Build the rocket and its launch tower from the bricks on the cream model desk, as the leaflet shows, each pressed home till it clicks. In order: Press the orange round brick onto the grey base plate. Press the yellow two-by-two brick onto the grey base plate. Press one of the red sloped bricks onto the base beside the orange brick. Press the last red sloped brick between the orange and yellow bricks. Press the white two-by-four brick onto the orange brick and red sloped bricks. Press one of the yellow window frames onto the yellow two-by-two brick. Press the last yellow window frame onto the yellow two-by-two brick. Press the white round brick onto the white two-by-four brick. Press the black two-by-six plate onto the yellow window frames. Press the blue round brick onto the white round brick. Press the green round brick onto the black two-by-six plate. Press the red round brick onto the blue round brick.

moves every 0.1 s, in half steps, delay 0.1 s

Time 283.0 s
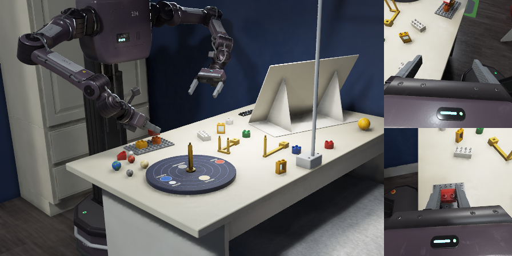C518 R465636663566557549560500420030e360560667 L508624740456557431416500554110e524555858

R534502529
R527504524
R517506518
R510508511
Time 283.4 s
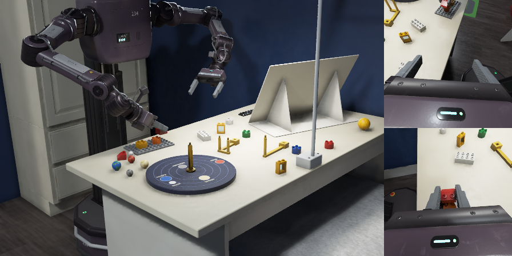C518 R472637668566558549560500420030e364562667 L509624740456557431416500554110e524555858

R504512505
R498518499
R495520497
R496518500
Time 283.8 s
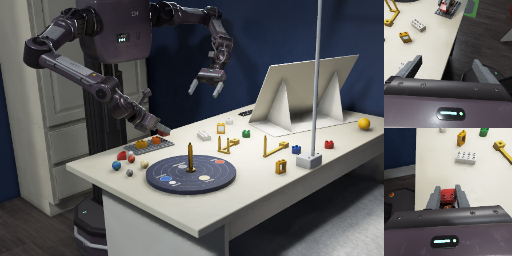C518 R474640669566557549560500420030e365563667 L508624740456557431416500554110e524555858

R496514500
R496510500
R497508501
R499508502
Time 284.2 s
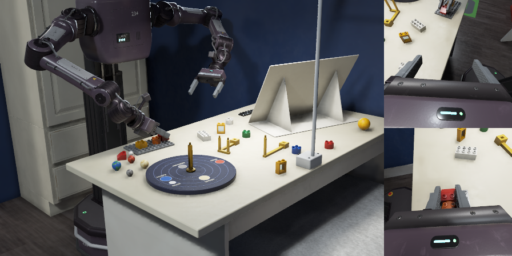C518 R473643669566557549560500420030e366564667 L508624740456557431416500554110e524555858

R498512503
R495520504
R494524506
R491526506
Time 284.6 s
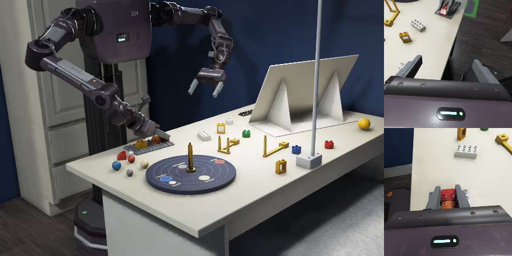C518 R473645669566557549560499420030e367565667 L508624740456557431416500554110e524555857

hold
hold
R495514504
R496504502
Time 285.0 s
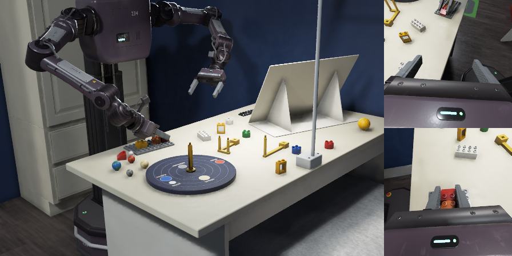C518 R473645669567556549560499420030e367566667 L508624740456557431416500554110e524556857

R499502502
hold
hold
R496502502
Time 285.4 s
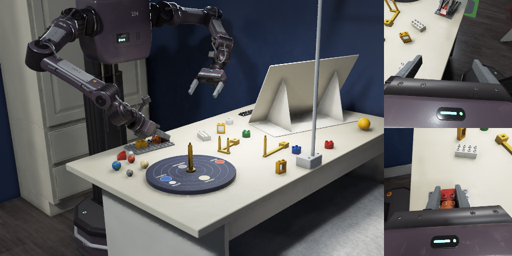C518 R473645669566557549560499420030e367565667 L508624740456557431416500554110e524555857

R496502502501500503514
hold
hold
hold
hold
